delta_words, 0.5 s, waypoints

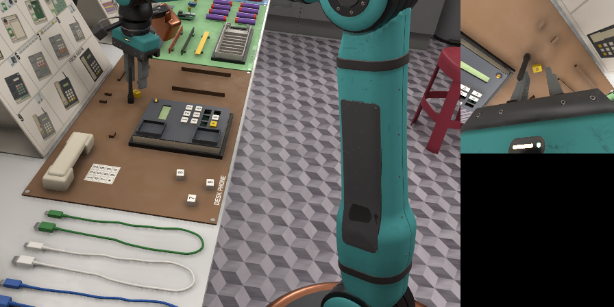R -170 592 1131, 0 100 0, -74 0 67, 33. Camera 635, 5 57 82, 100 -8 0

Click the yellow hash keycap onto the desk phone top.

R down 21 tipaway 0
